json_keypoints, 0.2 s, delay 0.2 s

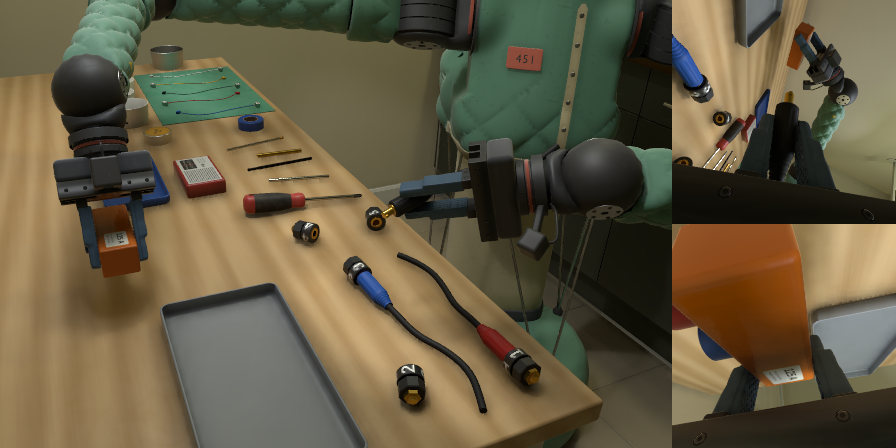R 816 -572 79, 50 29 -82, -53 85 -2, 44. L 740 -225 149, -5 -97 -25, 14 -25 96, 20. Camera 1427 -209 493, -86 -14 -48, -16 99 1
{"right": {"points": [756.7, -607.6, 177.3, 833.5, -599.4, 80.0, 799.5, -545.6, 78.6]}, "left": {"points": [746.0, -109.0, 178.6, 742.6, -230.2, 168.5, 736.7, -220.0, 129.8]}}

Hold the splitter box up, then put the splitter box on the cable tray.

{"right": {"points": [739.3, -591.0, 191.5, 810.2, -560.9, 95.6, 769.9, -525.6, 91.9]}, "left": {"points": [757.8, -117.5, 180.5, 738.8, -235.2, 163.6, 735.5, -230.2, 144.4]}}
